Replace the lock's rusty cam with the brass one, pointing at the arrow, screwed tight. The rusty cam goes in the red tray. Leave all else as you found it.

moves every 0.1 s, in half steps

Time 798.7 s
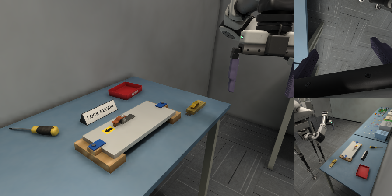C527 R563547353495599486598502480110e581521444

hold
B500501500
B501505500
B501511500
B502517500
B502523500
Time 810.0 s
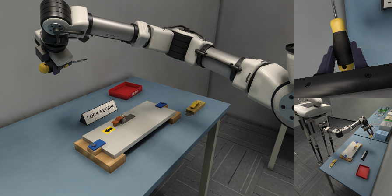C527 R425553413461571558563567461032e528533412

R500498500453582567500
R499500502453582567500e492522497
R500500500457580565500e498502499
R500498500464568555500e498498499
R504498501471552543500
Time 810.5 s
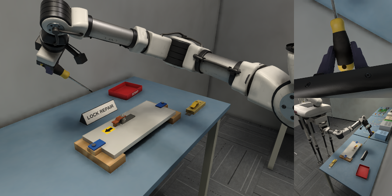C527 R425553413461571558473552419032e526539412

R521500502486534529500e514500512
R542500501501522520500e534482525
R570496503508520520500e560454537
R589496503511522524500e575438540
R599498506514524526500e581432534
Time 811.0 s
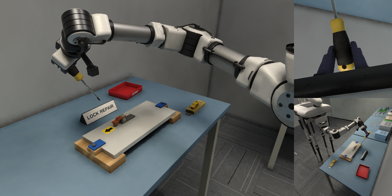C527 R440552413459560569445545429032e537532419

R602498505515524529500e577432525
R603498503515522529500e572444518
R600496504512522529500e563464517
R589500503511518527500e554464509
R577506503511514524500e543470504
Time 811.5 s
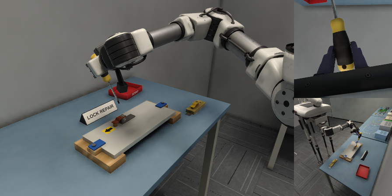C527 R465552414460540582423535446032e555519424

R554512502508510517500e527486503
R531518501505506511500
R512518500
R503514499
R500506500
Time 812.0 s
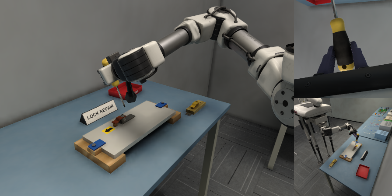C527 R471555414460534585419531450032e559518425

hold
hold
R503498499497500505500
R509496501492500509500
R516494501487500516500
R523492501481500521500e546500511
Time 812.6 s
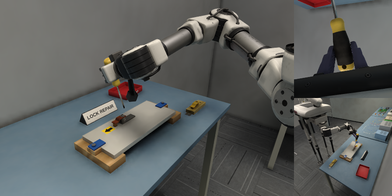C527 R472555414458536583418523448032e562520426

R528496502479500525500e552492508
R528500502480500523500e551502510
R519508500485500516500
R511512502489500509500
R504508501
